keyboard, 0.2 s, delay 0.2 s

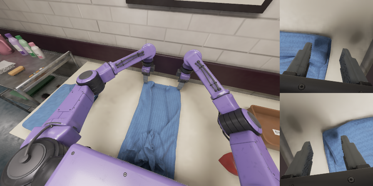R 272 494 470, 2 100 7, -29 7 -95, 54. L 49 494 534, 2 100 7, 30 -7 95, 54. Base. Head 17 52. Camera 558, 0 78 62, 100 0 0

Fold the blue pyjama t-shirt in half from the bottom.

R> a2 f14 s3 k3 j1 L> f14 s4 k3 j1
